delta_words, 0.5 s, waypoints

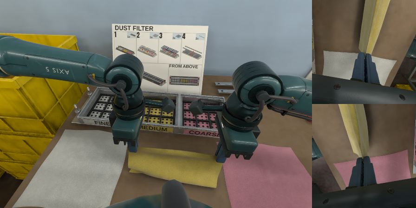R 163 357 190, -2 99 -10, 13 10 99, 2. L -60 359 220, -2 99 -10, -13 -11 -99, 2. Base. Head 6 43. Camera 464, 0 68 73, 100 0 0

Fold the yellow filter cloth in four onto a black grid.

R right 3 down 24 away 32 tipnear 5 close 2 L right 3 down 24 away 32 tipnear 4 close 2 B500500500
